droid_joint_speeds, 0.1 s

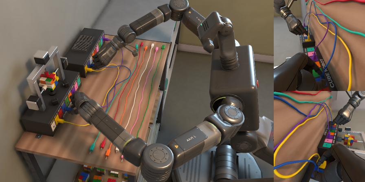R joints 131 33 -116 87 99 -21 -52, 727 -81 48, 76 -2 -65, 2 100 -2, 5, tips 15 33 124, 16 59 125, 7 45 63, -10 43 56, -22 42 51. L joints 117 52 -96 85 114 -34 -85, 726 220 47, 77 0 -64, 0 100 -1, 4, tips 16 -33 124, 15 -60 125, 7 -45 63, -10 -43 56, -22 -42 51. Torso joints 92. Base. Camera 275 922 930, 16 -69 -70, -97 -23 0

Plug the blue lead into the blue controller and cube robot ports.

[-0.03, -0.01, 0.06, -0.06, 0.07, -0.05, -0.10, 1.00, 0.005, -0.036, 0.016, -0.006, 0.030, 0.018, 0.000, 0.000, 0.000, 0.000, 0.000, 0.000, 0.000, 0.000, 0.000, -0.03, -0.04, 0.04, -0.07, 0.03, -0.03, -0.05, 1.00, 0.000, 0.000, 0.000, 0.000, 0.000, 0.000, 0.000, 0.000, 0.000, 0.000, 0.000, 0.000, 0.000, 0.000, 0.000, 0.000, 0.000, 0.000, 0.00]
